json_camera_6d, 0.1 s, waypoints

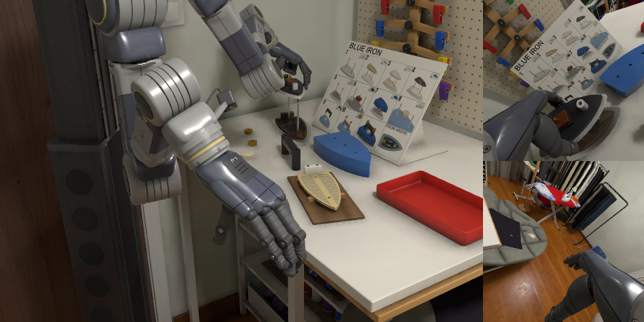R 21 115 728, 4 91 40, 87 16 -46, 96, tips 15 -12 123, 21 106 124, 4 106 125, -13 107 122, -28 104 102. L 148 -227 1658, 5 91 40, -99 11 -13, 75, tips 15 -3 125, 23 -92 126, 5 -94 125, -10 -43 56, -22 -42 50. Base. Camera 1441, -4 -91 -41
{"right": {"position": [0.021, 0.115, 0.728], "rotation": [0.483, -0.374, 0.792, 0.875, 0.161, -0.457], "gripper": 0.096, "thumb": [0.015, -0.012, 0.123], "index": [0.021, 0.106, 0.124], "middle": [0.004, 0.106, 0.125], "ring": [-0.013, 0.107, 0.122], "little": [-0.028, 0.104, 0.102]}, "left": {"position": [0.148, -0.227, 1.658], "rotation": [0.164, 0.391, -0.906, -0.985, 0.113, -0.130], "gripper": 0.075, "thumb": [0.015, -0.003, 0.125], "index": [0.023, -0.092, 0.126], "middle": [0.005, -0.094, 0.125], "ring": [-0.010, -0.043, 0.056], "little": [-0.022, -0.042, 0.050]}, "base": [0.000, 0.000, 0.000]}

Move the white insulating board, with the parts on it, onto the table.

{"right": {"position": [0.020, 0.116, 0.727], "rotation": [0.477, -0.371, 0.797, 0.878, 0.159, -0.452], "gripper": 0.096, "thumb": [0.015, -0.012, 0.123], "index": [0.021, 0.106, 0.124], "middle": [0.004, 0.106, 0.125], "ring": [-0.013, 0.107, 0.122], "little": [-0.028, 0.104, 0.102]}, "left": {"position": [0.123, -0.225, 1.648], "rotation": [0.163, 0.400, -0.902, -0.985, 0.118, -0.125], "gripper": 0.061, "thumb": [0.018, -0.055, 0.112], "index": [0.022, -0.066, 0.125], "middle": [0.005, -0.068, 0.121], "ring": [-0.011, -0.043, 0.056], "little": [-0.022, -0.041, 0.051]}, "base": [0.000, 0.000, 0.000]}
